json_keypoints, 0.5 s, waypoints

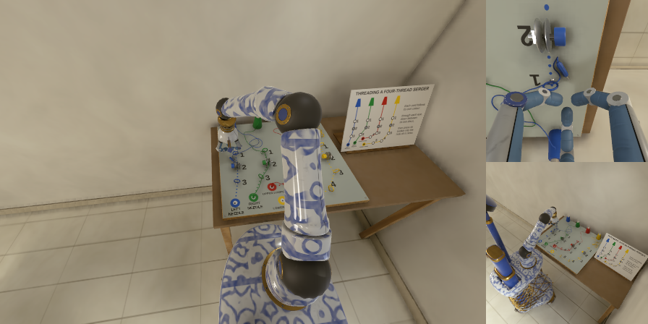R 602 145 833, 15 1 -99, 47 88 8, 16, tips 0 -16 133, 14 8 133, -14 8 133. Base. Head -6 51. Camera 15 143 1456, 62 -7 -78, -11 -99 0
{"arm": {"points": [584.2, 143.0, 951.6, 593.6, 129.0, 831.5, 610.3, 160.4, 834.4], "thumb": [0.0, -15.8, 132.5], "index": [13.7, 7.8, 132.6], "middle": [-13.8, 8.0, 132.7]}, "base": [0.0, 0.0, 0.000], "head": [-0.113, 0.897]}

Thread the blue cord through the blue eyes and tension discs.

{"arm": {"points": [572.7, 161.6, 950.9, 564.7, 146.6, 830.8, 581.6, 178.4, 831.1], "thumb": [0.0, -16.0, 133.1], "index": [14.0, 7.9, 132.7], "middle": [-13.7, 8.4, 133.3]}, "base": [0.0, -0.1, -0.001], "head": [-0.111, 0.897]}
